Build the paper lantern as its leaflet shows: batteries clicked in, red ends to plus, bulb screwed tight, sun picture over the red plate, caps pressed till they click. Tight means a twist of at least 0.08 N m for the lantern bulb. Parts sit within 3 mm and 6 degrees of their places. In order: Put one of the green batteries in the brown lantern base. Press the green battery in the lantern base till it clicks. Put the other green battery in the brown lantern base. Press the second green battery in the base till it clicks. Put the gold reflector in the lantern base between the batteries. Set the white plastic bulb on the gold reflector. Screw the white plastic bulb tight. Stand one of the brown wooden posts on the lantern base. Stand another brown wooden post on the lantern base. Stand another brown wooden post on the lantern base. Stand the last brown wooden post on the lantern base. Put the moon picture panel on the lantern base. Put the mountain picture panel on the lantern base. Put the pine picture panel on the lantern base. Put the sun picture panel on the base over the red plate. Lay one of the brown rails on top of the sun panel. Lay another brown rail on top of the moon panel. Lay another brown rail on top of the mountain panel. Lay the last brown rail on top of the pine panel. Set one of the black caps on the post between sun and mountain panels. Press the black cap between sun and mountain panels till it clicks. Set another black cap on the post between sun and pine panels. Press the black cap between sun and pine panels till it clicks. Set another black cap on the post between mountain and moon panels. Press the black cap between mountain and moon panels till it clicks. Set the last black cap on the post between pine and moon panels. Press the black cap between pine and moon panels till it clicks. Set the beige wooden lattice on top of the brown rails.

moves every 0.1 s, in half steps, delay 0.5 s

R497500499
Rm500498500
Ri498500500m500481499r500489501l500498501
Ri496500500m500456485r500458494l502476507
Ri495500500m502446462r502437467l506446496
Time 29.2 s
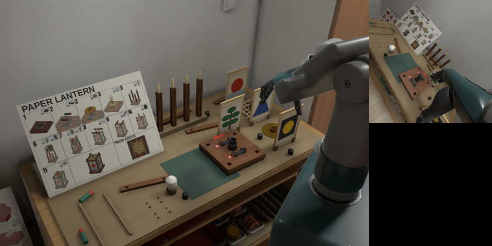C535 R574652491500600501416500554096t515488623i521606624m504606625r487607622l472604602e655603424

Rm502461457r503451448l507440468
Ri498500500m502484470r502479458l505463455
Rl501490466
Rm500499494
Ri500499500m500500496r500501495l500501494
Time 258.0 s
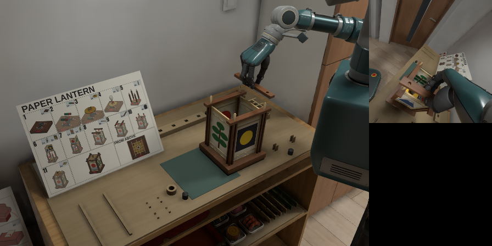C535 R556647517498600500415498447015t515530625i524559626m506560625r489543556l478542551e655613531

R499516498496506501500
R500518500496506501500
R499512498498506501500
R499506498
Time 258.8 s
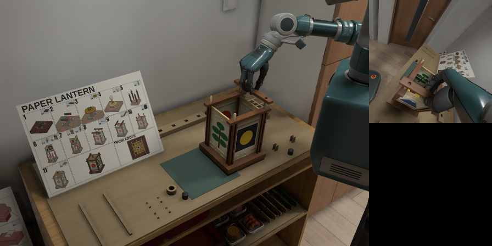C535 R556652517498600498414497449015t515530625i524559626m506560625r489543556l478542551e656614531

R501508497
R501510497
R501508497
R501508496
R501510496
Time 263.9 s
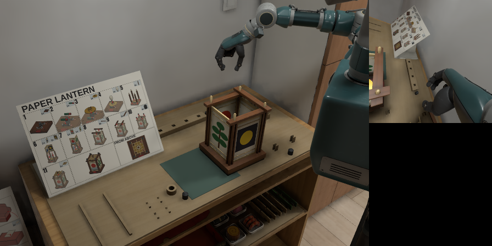C535 R540657565498600500405499530035t514522625i524572626m506571625r490540566l478539560e643606538

R531594578502526499500
R529592575502524499500
R525582563502522499500
R520570548502518499500
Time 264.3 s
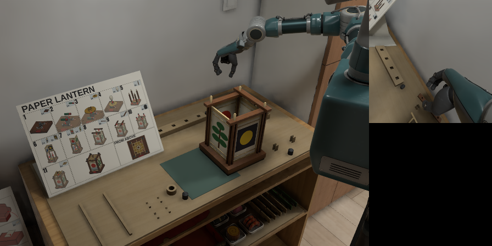C535 R541672582500600500415499553035t514522625i524572626m506571625r490540566l478539560e637605540

R513556525502510499500
R507542508
R504522499
hold
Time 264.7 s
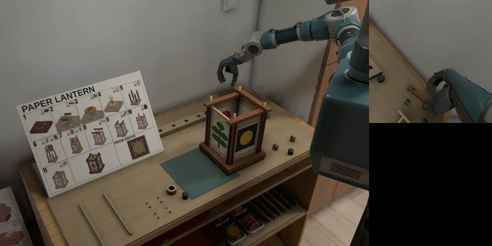C535 R547692600500600500427500568035t514522625i524572626m506571625r490540566l478539560e628608542

hold
hold
hold
hold
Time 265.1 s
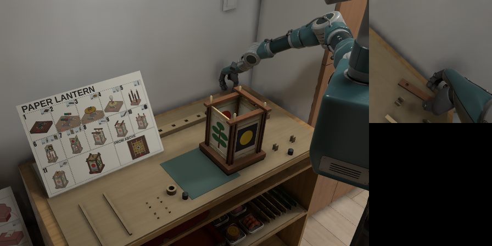C535 R550705607501600500433500574035t514522625i524572626m506571625r490540566l478539560e620613543

R500498494
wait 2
R502498493
R500512494501502502500
R499524496e489524499
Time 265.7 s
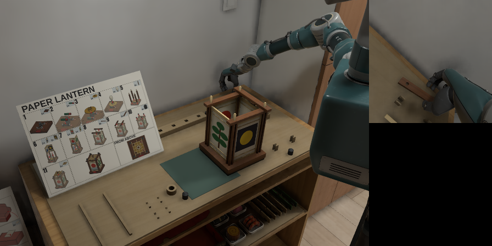C535 R550706608501600501433500574035t514522625i524572626m506571625r490540566l478539560e619613543

R499528496
R501522496
R500510494
hold
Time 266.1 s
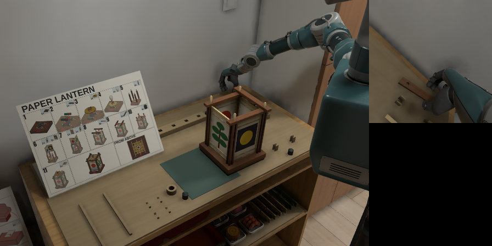C535 R550706607501600501433500574035t514522625i524572626m506571625r490540566l478539560e619613543

hold
Rt501505499i500496499m500497500
Rt501507499i500494499m500495500
hold
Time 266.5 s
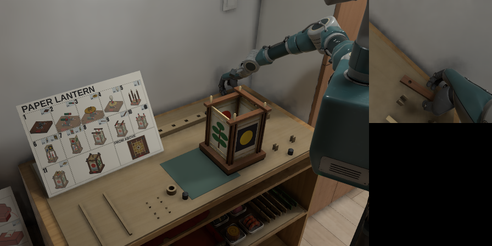C535 R550711607500600501433499575035t514522625i524572626m506571625r490540566l478539560e617617543

Rt500504500i499496500m500495500
Rt500503500i499497500m500495500
Rt500503500i500497500m500495500
Rt500503500i500497500m500495500
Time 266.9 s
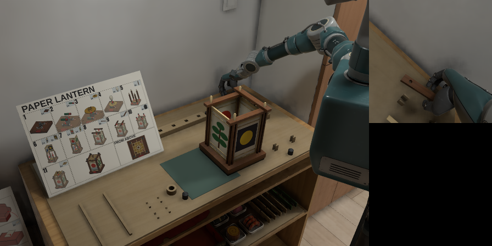C535 R550712607500600501433499575030t515524624i524570625m506569625r490540566l478539560e617617543

Rt500499500i500497500m500500499
Ri500496500m500501499
Rt500502499i500501500m500498499
Rt501512497i499498499m500494498r500500499l501500499
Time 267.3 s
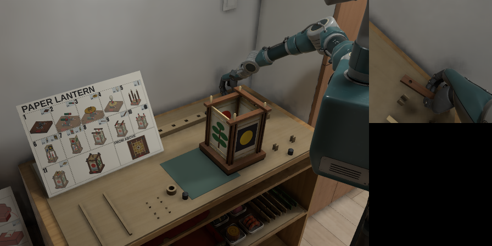C535 R550712607500600501433499575019t515530624i523564625m506563625r490540566l478539560e617617543

Rt502520494i499494498m500490497r500500497l501500497
R500492494t502523493i499490497m500488496
R497470492500498500500r500500497l501500497
R494444487500496500500m499488495r500500497
R483418470500488500500l501500498
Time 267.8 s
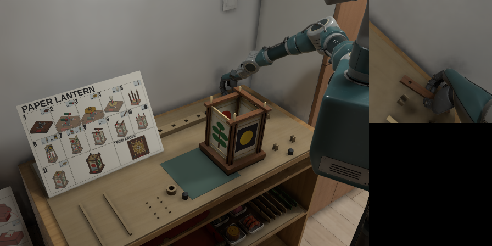C535 R550712607500600501433499575018t515529624i524562625m506562625r490540566l478539560e617617543

R473402456500480500500r500500497l500500498
R466394450500476500500
R466392448500474500500m499488494r500501497l500500498
R465392446500474500500
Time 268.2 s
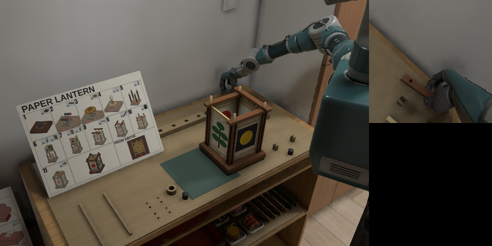C535 R549708607500600501433499574015t516532624i524562625m507561626r490540563l479539556e618616543

R465394446500474500500
R468396441500474500500r500501498l500501499e506478498
R469402432498470501500e505474496
R478418417498466501500e513484496
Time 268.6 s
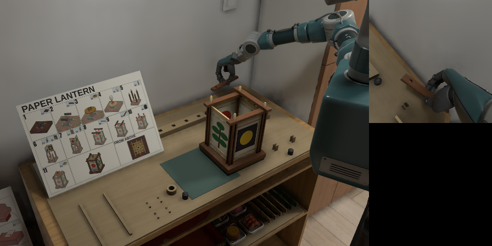C535 R543687599500600501423499564015t516532624i524562625m507561626r490540559l479539554e627610542

R486434401500462500500r500501499l500501499
R496454387500458500500
R502470379498458501500
R503480379498458501500
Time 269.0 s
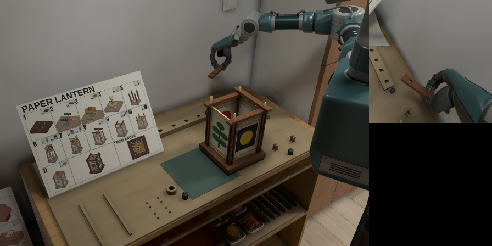C535 R535665587499600502412498547015t516532624i524562625m506561625r490541557l479540552e631606541

R503482379497458499500
R505484376499458498500
R505482376498456501500
R507484375498456501500
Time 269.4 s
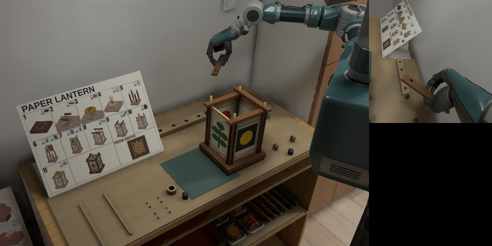C535 R533652566499600502402498520015t516532624i524562625m506561625r490542556l478541551e635604540

R505484378498458501500
R503484379497460499500e479484505
R498486382497462499500
R487492399497470499500
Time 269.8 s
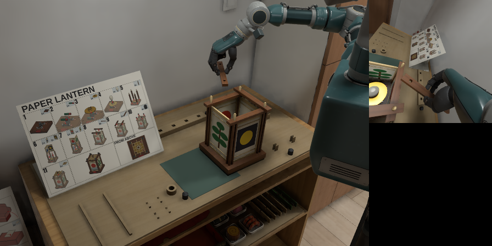C535 R533648540498600501401499489015t516532624i524562625m506561625r490542556l478541551e639605539

R480504420497482499500
R484518453500492500500
R493528479500498500500
R500520494
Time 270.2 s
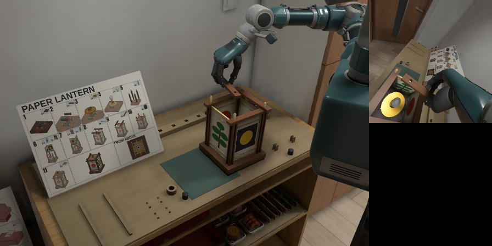C535 R533644511498600500410498456015t516532624i524562625m506561625r490542556l478541551e634602540

hold
Rt500520493r499501500l500501500
hold
hold
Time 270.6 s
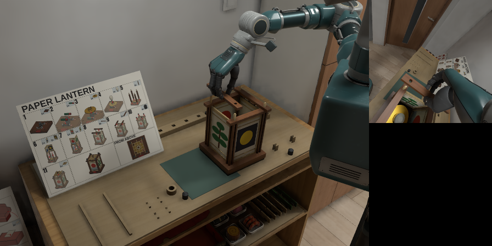C535 R530647500499600500415499448015t516532624i524562625m506561625r490542556l478541551e627600542

hold
R501500497
hold
R499500498
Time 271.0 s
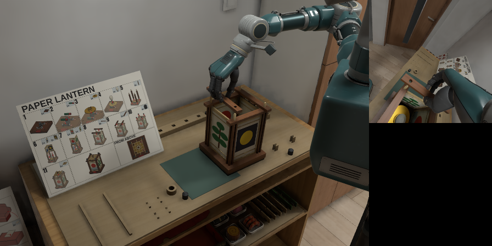C535 R530649500499600499414499448015t516532624i524562625m506561625r490543556l478542551e626601542

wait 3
R501512497501494502500
R502522499503490503500
R502516499503494503500
R501506497501498502500
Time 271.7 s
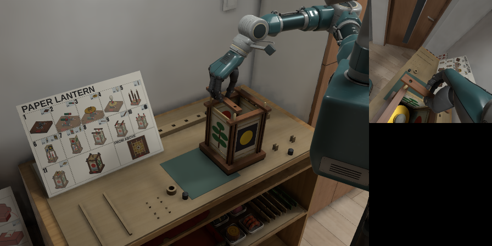C535 R530649501499600499414499448015t516532624i524561625m506561625r489543556l478542551e626601542

hold
hold
hold
R501502497
